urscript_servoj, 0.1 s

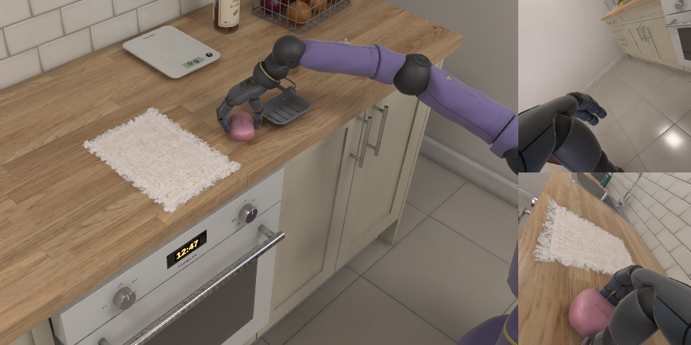R joints -2 106 22 47 98 -63 4, 502 -792 934, -1 -1 -100, 77 -63 0, 51, tips 17 6 106, 26 72 107, 7 72 107. L joints 121 6 -67 111 72 -116 95, 477 -21 971, 0 0 -100, -100 0 0, 83, tips 17 11 104, 26 -92 107, 7 -92 107. Torso joints 127. Camera 1388 41 1842, -57 -50 -65, -69 72 5
servoj([-0.0385, 1.8547, 0.3784, 0.8281, 1.7104, -1.1064, 0.0682]) # right
rq_move(99) # right
set_thumb([0.017, 0.006, 0.106]) # right
set_index([0.026, 0.072, 0.107]) # right
set_middle([0.007, 0.072, 0.107]) # right
servoj([2.1105, 0.1082, -1.1700, 1.9317, 1.2618, -2.0249, 1.6639]) # left
rq_move(0) # left
set_thumb([0.017, 0.011, 0.104]) # left
set_index([0.026, -0.092, 0.107]) # left
set_middle([0.007, -0.092, 0.107]) # left
set_torso([0.127])

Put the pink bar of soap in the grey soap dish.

servoj([-0.0422, 1.8576, 0.3792, 0.8249, 1.7124, -1.1066, 0.0696]) # right
rq_move(146) # right
set_thumb([0.019, 0.017, 0.105]) # right
set_index([0.026, 0.064, 0.105]) # right
set_middle([0.007, 0.068, 0.107]) # right
